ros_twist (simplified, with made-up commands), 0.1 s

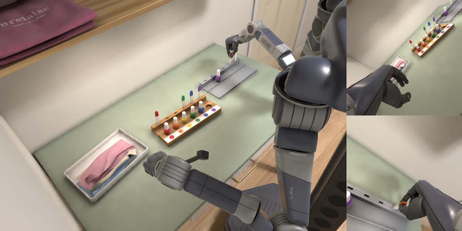R 522 -491 95, 8 -3 -100, 93 -36 9, 0, tips 15 38 124, 17 52 125, 6 44 69, -10 40 61, -21 41 55. L 394 348 158, 8 -4 -100, -86 50 -9, 21, tips 15 -28 124, 23 -65 125, 6 -65 125, -10 -40 66, -21 -39 59. Base. Camera 64 702 895, 43 -57 -70, -84 -53 -8

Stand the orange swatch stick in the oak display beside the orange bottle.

right_twist: {linear: {x: 0.003, y: 0.003, z: 0.011}, angular: {x: 0.00, y: 0.00, z: 0.00}}
right_gripper: {position: 0.000}
right_thumb: {thumb_x: 0.000, thumb_y: 0.000, thumb_z: 0.000}
right_index: {index_x: 0.000, index_y: 0.000, index_z: 0.000}
right_middle: {middle_x: 0.000, middle_y: 0.000, middle_z: 0.000}
right_ring: {ring_x: 0.000, ring_y: 0.000, ring_z: 0.000}
right_little: {little_x: 0.000, little_y: 0.000, little_z: 0.000}
left_twist: {linear: {x: 0.000, y: 0.000, z: 0.000}, angular: {x: 0.00, y: 0.00, z: 0.00}}
left_gripper: {position: 0.022}
left_thumb: {thumb_x: 0.000, thumb_y: 0.000, thumb_z: 0.000}
left_index: {index_x: 0.000, index_y: 0.000, index_z: 0.000}
left_middle: {middle_x: 0.000, middle_y: 0.000, middle_z: 0.000}
left_ring: {ring_x: 0.000, ring_y: 0.000, ring_z: 0.000}
left_little: {little_x: 0.000, little_y: 0.000, little_z: 0.000}
cmd_vel: {linear: {x: 0.000, y: 0.000}, angular: {z: 0.00}}
